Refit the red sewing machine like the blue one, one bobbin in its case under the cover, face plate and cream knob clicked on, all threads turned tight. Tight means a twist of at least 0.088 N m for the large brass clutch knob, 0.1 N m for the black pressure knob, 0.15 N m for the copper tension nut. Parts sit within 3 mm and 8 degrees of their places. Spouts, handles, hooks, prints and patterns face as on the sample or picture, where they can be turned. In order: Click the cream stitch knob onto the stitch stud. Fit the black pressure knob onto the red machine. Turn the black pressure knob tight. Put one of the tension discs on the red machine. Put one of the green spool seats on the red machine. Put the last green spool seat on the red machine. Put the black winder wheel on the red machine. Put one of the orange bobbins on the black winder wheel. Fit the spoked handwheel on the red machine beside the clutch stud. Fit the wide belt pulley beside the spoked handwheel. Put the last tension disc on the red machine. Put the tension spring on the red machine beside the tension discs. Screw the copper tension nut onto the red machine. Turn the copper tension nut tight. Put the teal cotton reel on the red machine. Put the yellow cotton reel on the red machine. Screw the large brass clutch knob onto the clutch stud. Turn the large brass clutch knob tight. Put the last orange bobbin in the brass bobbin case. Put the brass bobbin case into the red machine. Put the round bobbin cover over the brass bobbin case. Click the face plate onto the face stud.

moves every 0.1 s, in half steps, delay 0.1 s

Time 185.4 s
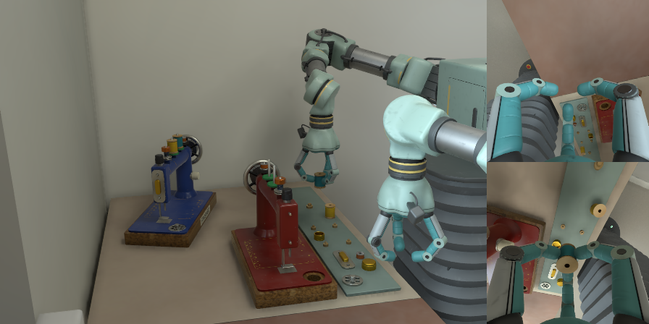C516 R546610581499600501600501494024t500479631i517509631m483510631e558530647 L563606460500600500408500462033t500524633i521488632m479488632e605553404

R411404426
R399412429
R395418431500498500500
R397422435
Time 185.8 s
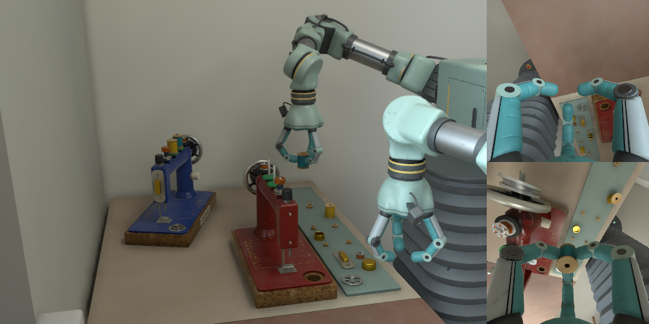C516 R532593567500600500600500495024t500479631i517509631m483510631e554520633 L563606460500600500408500462033t500524633i521488632m479488632e605553404

R407434442499496501500
R432462459
R459494476
R483510492
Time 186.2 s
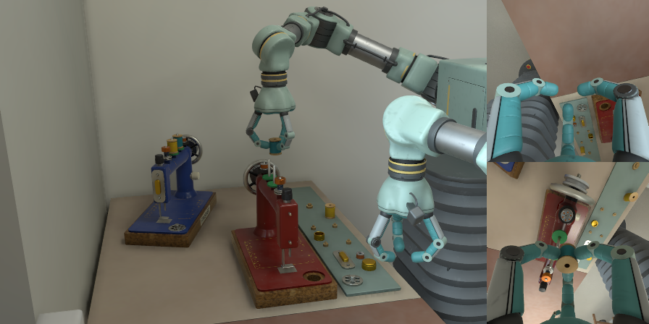C516 R515581556501600500600499497024t500479631i517509631m483510631e550515617 L563606460500600500408500462033t500524633i521488632m479488632e605553404

hold
R500500503
hold
Rm508494495
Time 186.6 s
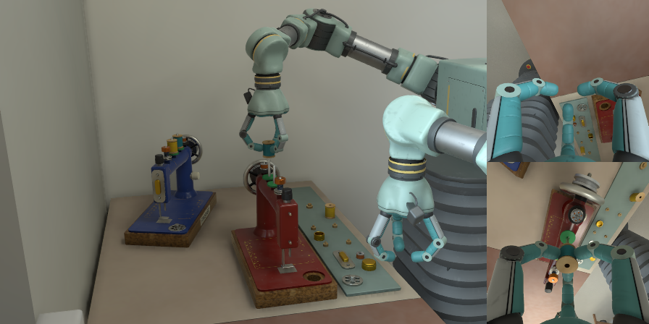C516 R512583555500600500600500497024t500479631i517509631m483510631e549516615 L563606461500600500408500462033t500524633i521488632m479488632e605553404

hold
R503502503
R502508504
R502510504
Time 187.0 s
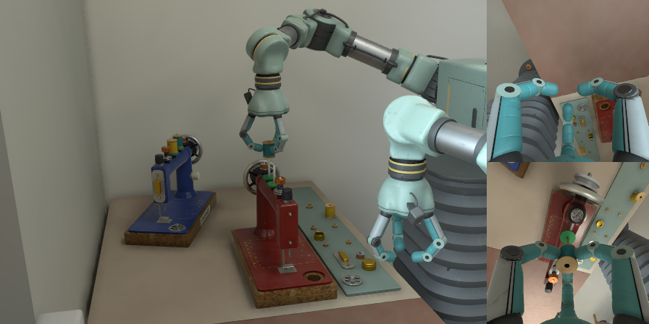C516 R512583555500600500600500497024t500479631i517509631m483509631e549517615 L563606460500600500408500461033t500524633i521488632m479488632e605553404

R502510504
R503508503
R503508503
R501508501
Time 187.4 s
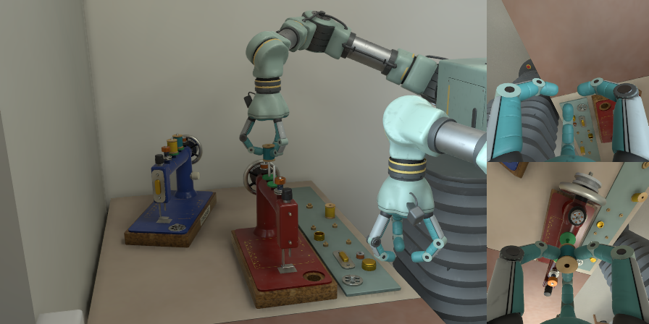C516 R512585555500600500600500497024t500479631i517509631m483509631e549518615 L563606460500600500408500462033t500524633i521488632m479488632e605553404

R501510501
R503510503
R503510503
R503510503
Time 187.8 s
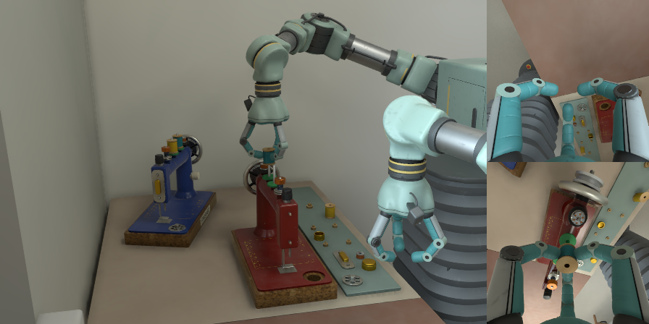C516 R512587555500600500600500497024t500479631i517509631m483509631e548519615 L563606460500600500408500462033t500524633i521488632m479488632e605553404

R501512501
R503512503
R503512503
R503512503
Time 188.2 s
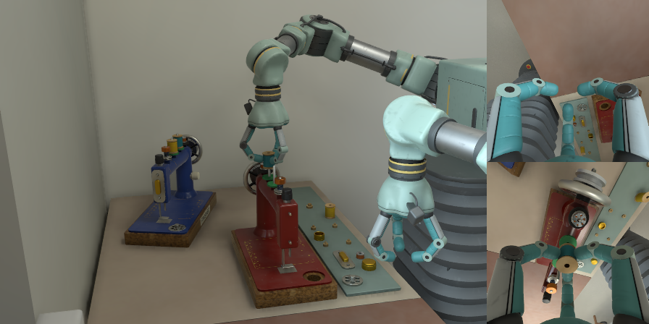C516 R512590555500600500600500497024t500479631i517509631m483509631e548520616 L563606460500600500408500462033t500524633i521488632m479488632e605553404

R503512503e495504493
R503512503
R501510501
R501510501
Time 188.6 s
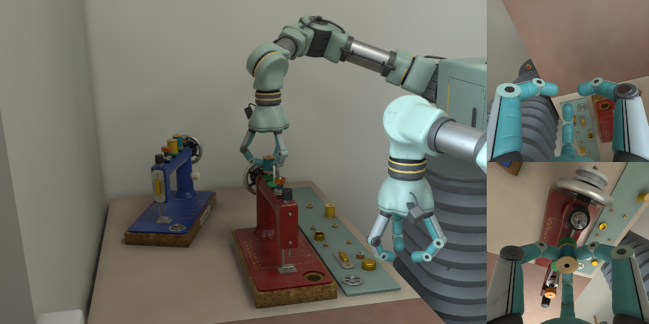C516 R512592555500600500600500497024t500479631i517509631m483509631e547521616 L563606460500600500408500462033t500524633i521488632m479488632e605553404

R500510503
R503510503
R503508503
hold
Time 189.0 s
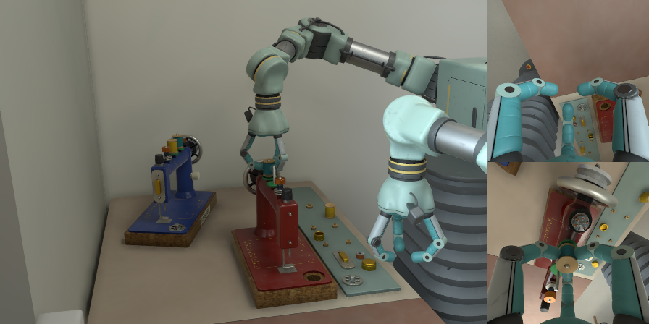C516 R512594555500600500600500497024t500479631i517509631m483509631e547522616 L563606460500600500408500462033t500524633i521488632m479488632e605553404

hold
hold
Rt500505497i493497496m507495496
Rt500502499i497499499m503498499
Rt500499500i501500500m499500500
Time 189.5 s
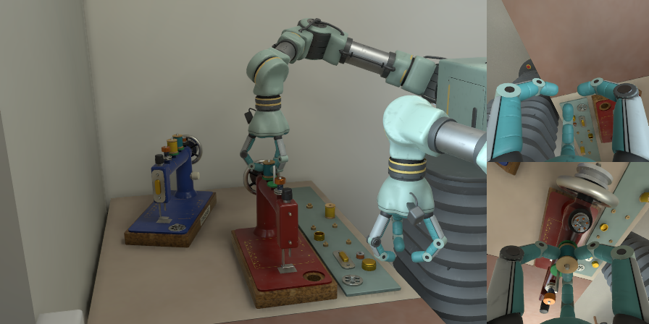C516 R512595555500600500600500497024t500479631i517509631m483509632e547523616 L563606460500600500408500462033t500524633i521488632m479488632e605553404

R503494503
R502480504t500498500i501501500m499501500
R505460510t500497500i502501500m498501500
R515442530t500495501i505503500m495503500
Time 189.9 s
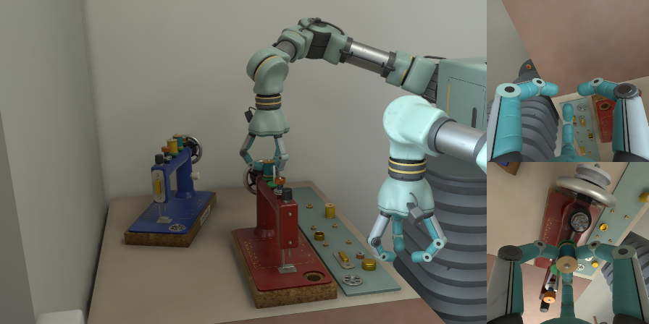C516 R512593555500600500600500497028t500477632i519510632m481510632e547522616 L563606460500600500408500462033t500524633i521488632m479488632e605553404

R529438560t500496500m495503500
R546470594t500498500m496503500
R557514618m498502500
R565550630501498499500m500501500
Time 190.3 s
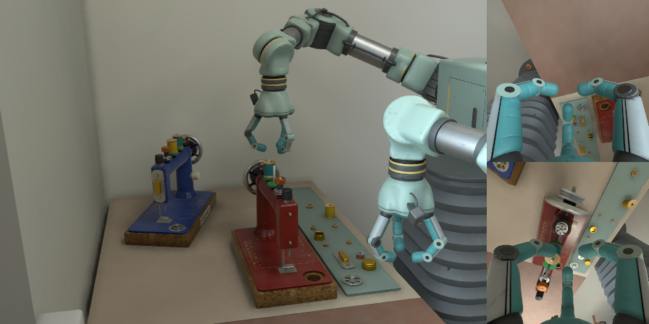C516 R517585566500600500600500497038t500473632i523513632m476513632e552516624 L563606460500600500408500462033t500524633i521488632m479488632e605553404

R568564630
R574570620t500500501i500501501
R582574608
R596580591500498500500
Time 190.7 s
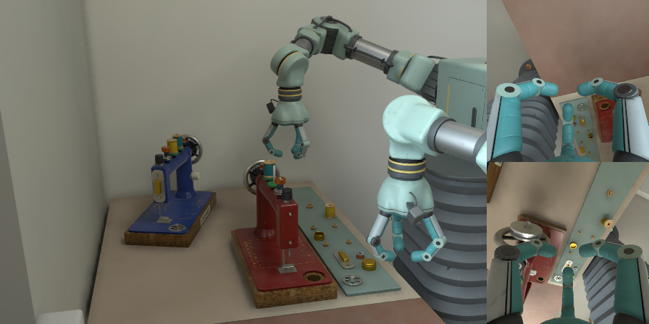C516 R527595586500600500600500498039t500473632i524513632m476514632e561522647 L563606461500600500408500462033t500524633i521488632m479488632e605553404

R604586576
R609594556e544556565
R605604539500498500500
R584612523
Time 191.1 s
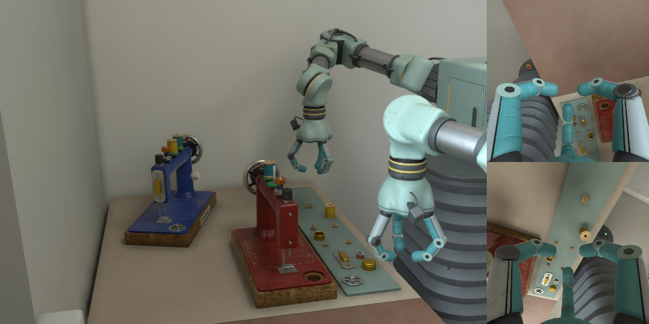C516 R547613601500600500600500499039t500473633i524514633m476514632e571532663 L563606461500600500408500461033t500524633i521488632m479488632e605553404

R560614514e498586514
R531596507
R514570505
R504536501
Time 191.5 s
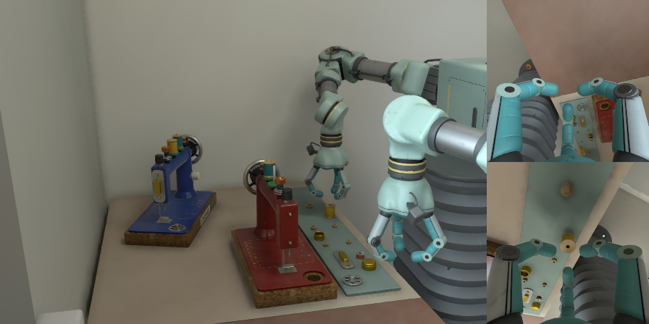C516 R557632603500600500600500500039t500473633i524514633m476514632e572546667 L563606461500600500408500462033t500524633i521488632m479488632e605553404

R503514500
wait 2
R501498501
hold
R501506501
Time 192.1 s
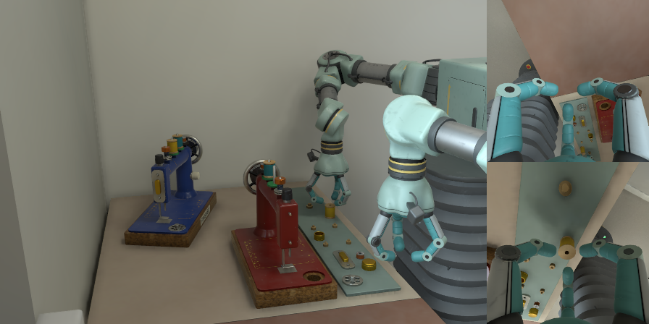C516 R557635603500600500600500500039t500473633i524514633m476514632e571549667 L563606461500600500408500462033t500524633i521488632m479488632e605553404

R500522500
R501534499
R501536499
R503526500t500505500i495497500m504498501
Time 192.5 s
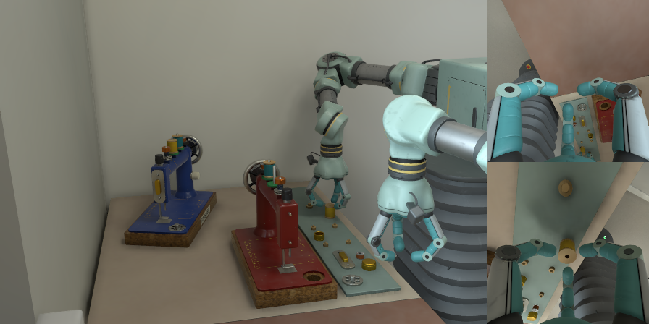C516 R557639603500600500600500500039t500473633i524514633m476514632e571551666 L563606461500600500408500462033t500524633i521488632m479488632e605553404

R501514501
R501506501m504498500
Rt500503500i495497500m505497500
Rt500503500i495497500m505497500
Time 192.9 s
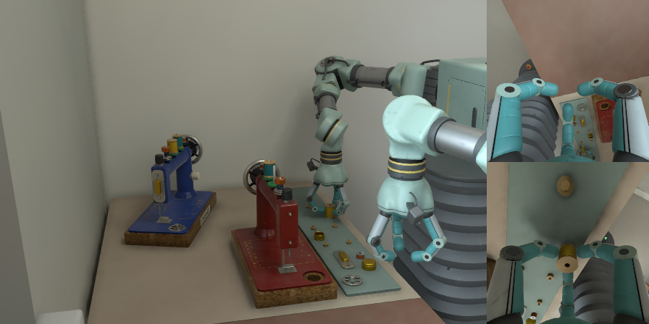C516 R557643603500600500600500500030t500477633i519511633m480512633e570553666 L563606461500600500408500462033t500524633i521488632m479488632e605553404

Rt500503500
R503492500t500500499i497498498m503499498
R503482500t500503497i494496495m507496495
R500464492t500507495i490494492m511494492
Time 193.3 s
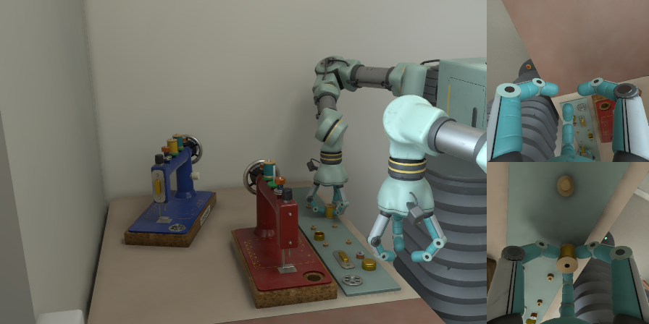C516 R557643603500600500600500500026t500478634i517510634m482510634e570553666 L563606461500600500408500462033t500524633i521488632m479488632e605553404

R493444478500498500500i489494492
R487424455i490495494
R479406429501496499500e448438441
R472396409500494500500
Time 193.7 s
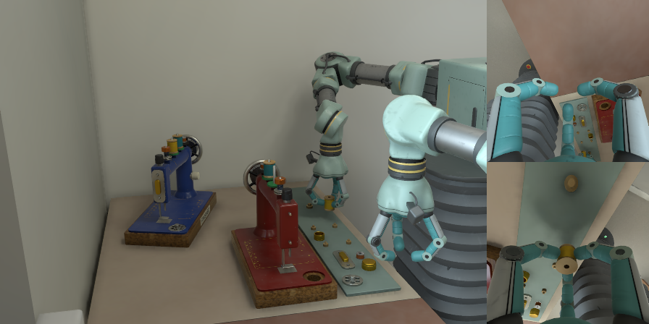C516 R556636601500600500600500500024t500479632i516509632m483509632e568549664 L563606461500600500408500462033t500524633i521488632m479488632e605553404

R467390399500494500500
R460392401500494500500
R452392402500494500500
R442396403500494500500
